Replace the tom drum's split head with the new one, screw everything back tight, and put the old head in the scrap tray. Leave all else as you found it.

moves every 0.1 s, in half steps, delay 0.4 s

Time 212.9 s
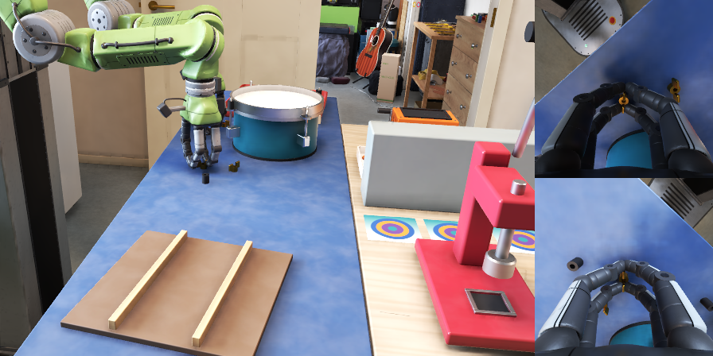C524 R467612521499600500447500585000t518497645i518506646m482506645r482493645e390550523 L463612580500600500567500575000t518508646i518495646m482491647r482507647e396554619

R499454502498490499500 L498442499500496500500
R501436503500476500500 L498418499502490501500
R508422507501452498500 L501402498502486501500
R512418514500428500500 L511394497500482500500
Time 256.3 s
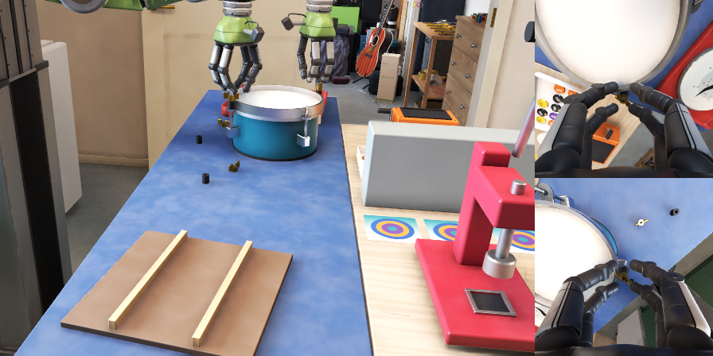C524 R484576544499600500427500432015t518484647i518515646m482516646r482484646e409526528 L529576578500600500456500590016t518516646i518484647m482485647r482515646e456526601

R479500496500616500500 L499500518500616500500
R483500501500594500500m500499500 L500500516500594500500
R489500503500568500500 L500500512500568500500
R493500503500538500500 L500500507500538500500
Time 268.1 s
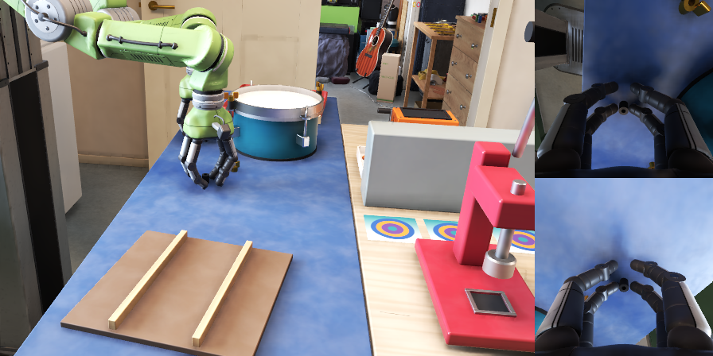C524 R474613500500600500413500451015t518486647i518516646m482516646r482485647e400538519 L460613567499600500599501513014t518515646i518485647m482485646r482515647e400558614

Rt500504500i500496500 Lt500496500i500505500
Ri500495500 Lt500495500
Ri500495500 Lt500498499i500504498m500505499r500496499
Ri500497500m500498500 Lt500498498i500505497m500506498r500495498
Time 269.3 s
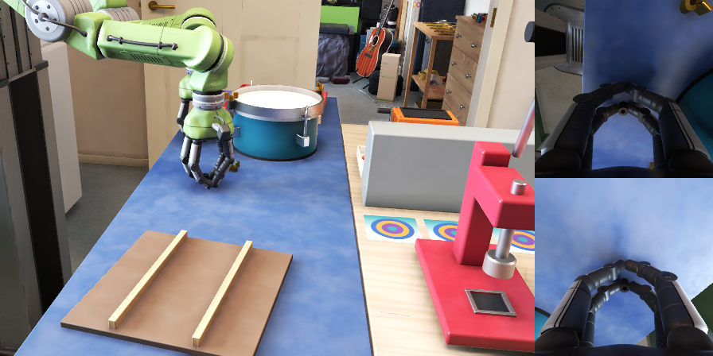C524 R474613500500600500413501451000t518496647i518508646m482514647r482487646e400538519 L460613567499600500599501513000t518507646i518494646m482486647r482513646e400558615

R551448536500498500500 L503426507500496500500t500497498
R558452540i500495498 L512426512502494501500i500505498
R558452540500498500500 L517430518502490501500
R559450538t500503498 L525434525499488502500
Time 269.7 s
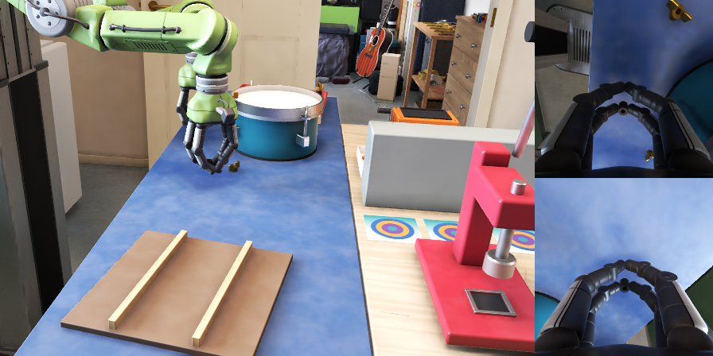C524 R476603502500600500413500451000t518496647i518508646m482514647r482488646e401535519 L460604567500600500599500513000t518507647i518494646m482486647r482513646e400556614

R556450539 L531440533500486500500t500497499
R556450539500498500500 L537454539502484501500i500504498
R556452539 L541468544502482501500
R559456541501498498500i500496498 L546480547500480500500
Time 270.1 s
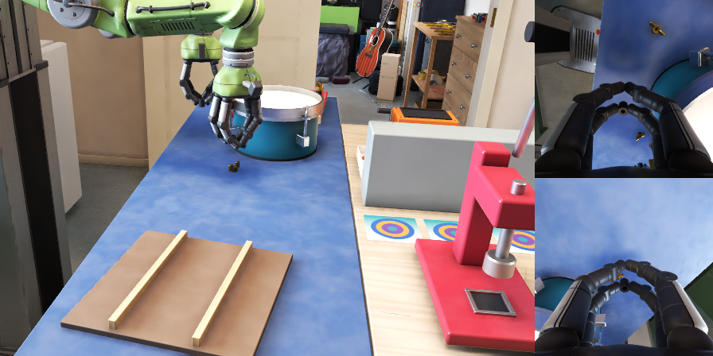C524 R488593509500600500413500450000t518496647i518509646m482514647r482488646e412531520 L462588569501600500598499518000t518507646i518494646m482486647r482513646e403551613

R559462541501498498500 L547488545500480500500
R558474540 L544492543501480498500
R557482537 L540494538501482498500t500498498
R550490533501498498500 L533498534501486498500
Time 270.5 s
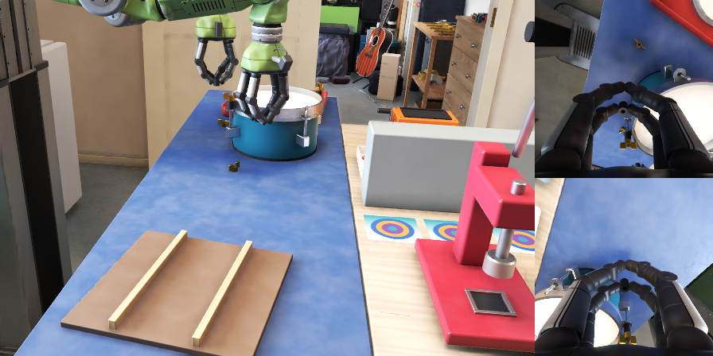C524 R501583518499600499414499449000t518496646i518508646m482514647r482488646e424525522 L470578577500600500596500529000t518507646i518494646m482486647r482513646e408544613

R542494530 L529498529500488500500t500498499
R537496525t500502499 L524498526500488500500
R530498520 L520498521501490498500
R523502516 L514502516501492498500
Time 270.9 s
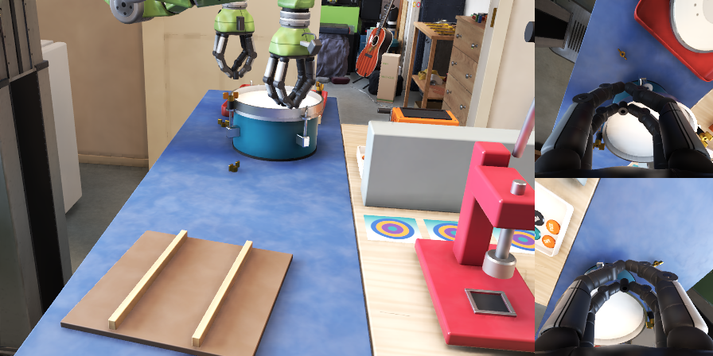C524 R514577526499600500414499449000t518496646i518509646m482514647r482488646e437519525 L480576586500600499590500543000t518507646i518494646m482486647r482513646e413542613

R514504511499498497500 L510504511
R506506506 L503504507500498500500
R501506503 L499506502500498500500
hold
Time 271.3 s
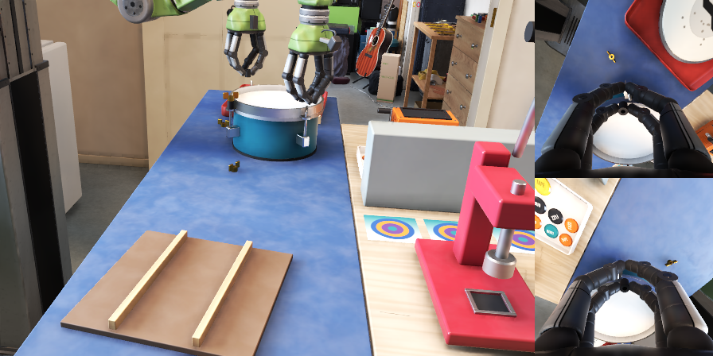C524 R523576532499600500415499448000t518496646i518508646m482514647r482488646e446514527 L486576592500600499586500551000t518508646i518495646m482486647r482513646e417542614

Le486460503
Le486460503
L497498501
hold
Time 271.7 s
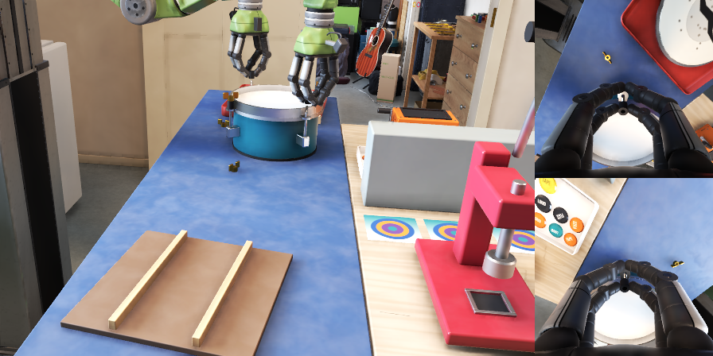C524 R526578534500600499415500447000t518496646i518508646m482514647r482488646e448514528 L488578594500600499585500553000t518508646i518495646m482486647r482513646e418543614

hold
R497500498502500501500 L498502499
R495504497 L497504498503500499500
hold
R496504500 L497502501500500500500e501498498
R497504501i500497499 L497504501e500496500
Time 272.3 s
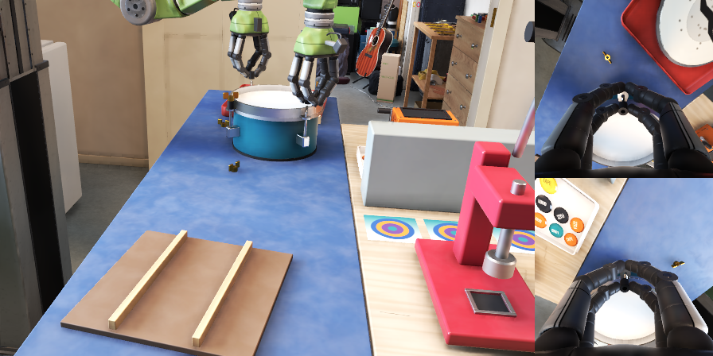C524 R526578534500600500415500447000t518496646i518508646m482514647r482488646e448514528 L488578594500600500585500553000t518508646i518495646m482486647r482513646e418543614

R497504501 L497506501e500498500
R497504501 L497506501e501500498
R497506501 L497506501e501500498
L497504501e501500498
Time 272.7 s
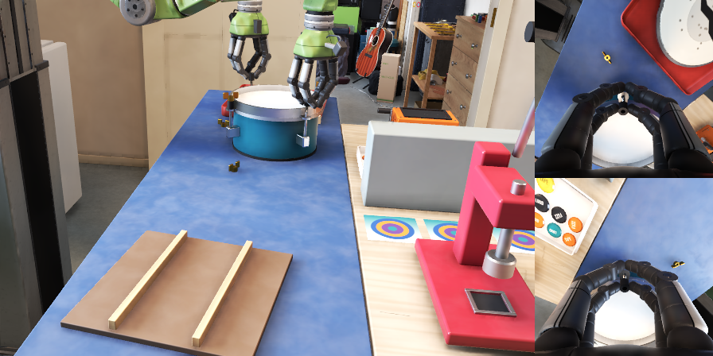C524 R525579533500600500415500447000t518496646i518508646m482514647r482488646e448515528 L488579593500600500585500553000t518508646i518495646m482486647r482513646e418543614

Le503500499
hold
hold
hold
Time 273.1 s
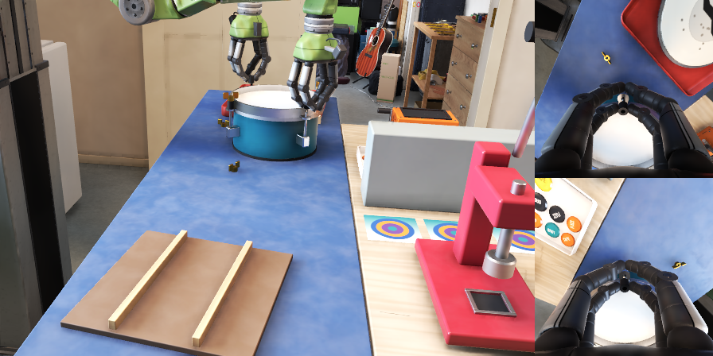C524 R526581534500600500415500447000t518496646i518509646m482514647r482488646e448515528 L488581594500600500585500553000t518508646i518495646m482486647r482513646e418543614

R496508500 L497508501
R496518500 L497516501
R498520499 L497520501
R498516499 L498518499
